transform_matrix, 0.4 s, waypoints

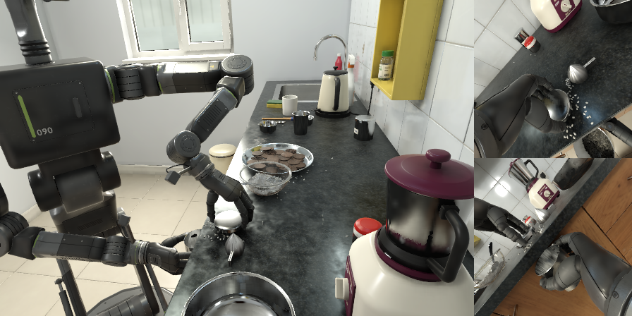R 364 220 854, 3 100 -9, 100 -3 0, 68, tips 16 5 124, 21 88 125, 4 89 125, -12 89 121, -28 89 109. L 422 287 933, 1 3 -100, -79 -61 -2, 72, tips 14 -2 124, 22 -89 125, 4 -89 125, -13 -82 121, -28 -84 109. Camera 980 -40 1410, -76 50 -42, 57 82 -6
right matrix: 0.001 0.999 0.035 0.364 0.088 -0.035 0.996 0.220 0.996 0.002 -0.088 0.854; gripper: 0.068; thumb: 0.016 0.005 0.124; index: 0.021 0.088 0.125; middle: 0.004 0.089 0.125; ring: -0.012 0.089 0.121; little: -0.028 0.089 0.109
left matrix: 0.611 -0.792 0.006 0.422 -0.792 -0.610 0.027 0.287 -0.018 -0.021 -1.000 0.933; gripper: 0.072; thumb: 0.014 -0.002 0.124; index: 0.022 -0.089 0.125; middle: 0.004 -0.089 0.125; ring: -0.013 -0.082 0.121; little: -0.028 -0.084 0.109

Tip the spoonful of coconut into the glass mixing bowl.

right gripper: 0.053; thumb: 0.017 0.028 0.123; index: 0.020 0.077 0.125; middle: 0.004 0.083 0.124; ring: -0.012 0.086 0.121; little: -0.028 0.090 0.109
left matrix: 0.576 -0.817 -0.004 0.408 -0.817 -0.576 -0.003 0.263 0.000 0.005 -1.000 0.928; gripper: 0.057; thumb: 0.016 -0.034 0.122; index: 0.021 -0.071 0.124; middle: 0.004 -0.080 0.125; ring: -0.013 -0.079 0.121
